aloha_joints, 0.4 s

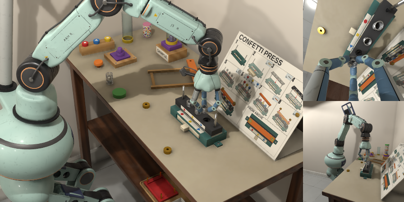R joints 40 29 81 7 62 -43, 419 -352 913, -1 0 -100, 100 0 -1, 19, tips 0 -20 146, 13 7 146, -16 9 146. Torso joints 174. Camera -411 -1371 1895, 42 69 -59, 86 -52 0
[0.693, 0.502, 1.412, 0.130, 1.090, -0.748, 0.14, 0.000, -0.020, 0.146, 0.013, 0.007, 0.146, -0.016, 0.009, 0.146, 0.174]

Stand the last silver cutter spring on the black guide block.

[0.653, 0.576, 1.400, 0.133, 1.026, -0.719, 0.03, 0.000, -0.012, 0.142, 0.003, 0.002, 0.141, -0.006, 0.003, 0.141, 0.174]
